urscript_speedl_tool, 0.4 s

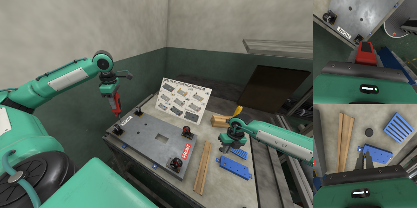R 389 564 313, 0 99 -11, 100 0 -3, 8. L -210 317 431, -1 100 1, -1 1 -100, 42. Base. Camera 645, 0 60 80, 100 0 0

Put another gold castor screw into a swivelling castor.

speedl(in_tool([0.125, -0.148, -0.133, 0.00, 0.00, 0.00]), a=5) # right
rq_move(255) # right
speedl(in_tool([0.000, 0.000, 0.000, 0.00, 0.00, 0.00]), a=5) # left
rq_move(181) # left
set_base([0.000, 0.000, 0.000])
